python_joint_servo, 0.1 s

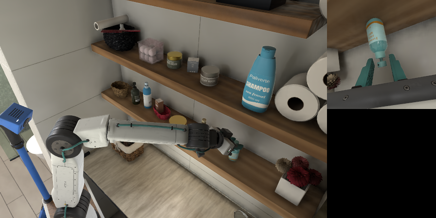R joints 34 6 90 40 35 -49, 854 -347 486, 84 -12 -53, 14 99 0, 33. Camera 261 -733 1137, 44 67 -59, 83 -56 -2
arm.servo_j([0.594, 0.110, 1.571, 0.701, 0.619, -0.859])
arm.gripper.move(0.033)

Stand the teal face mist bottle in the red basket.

arm.gripper.move(0.029)
